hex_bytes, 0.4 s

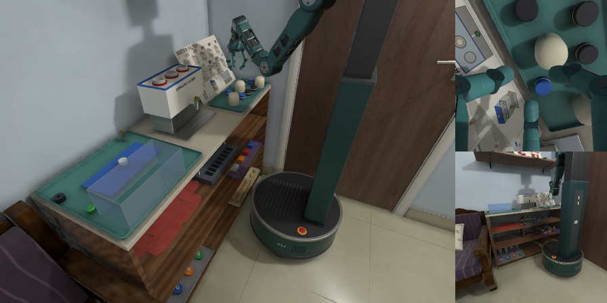R 38 440 1377, -2 100 2, 21 2 -98, 44, tips 0 -30 152, 26 15 152, -26 15 153. Base. Camera 1362, -1 61 79, 100 2 0

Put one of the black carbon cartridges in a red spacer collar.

AA86049DA7BE8258B3B41800800800800800800800800800800800800
